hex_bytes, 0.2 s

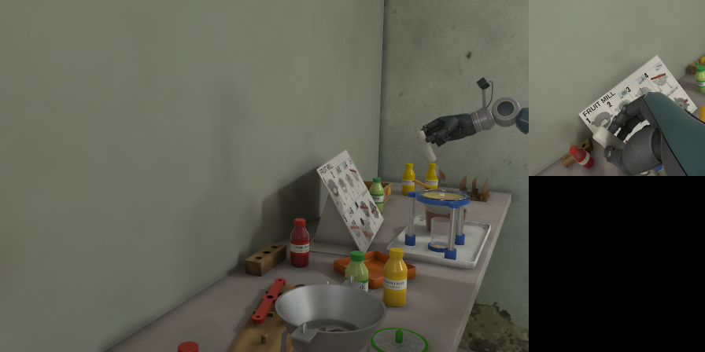R 458 194 1473, -83 44 -33, -36 1 93, 14, tips 15 32 124, 22 62 125, 4 60 125, -10 42 59, -21 41 54. Base. Camera 540, 0 20 98, 100 1 0

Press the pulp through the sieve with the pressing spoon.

801801804800800800FFF8008008008008008008008008007FB7FE83380880182F8007FF7FE
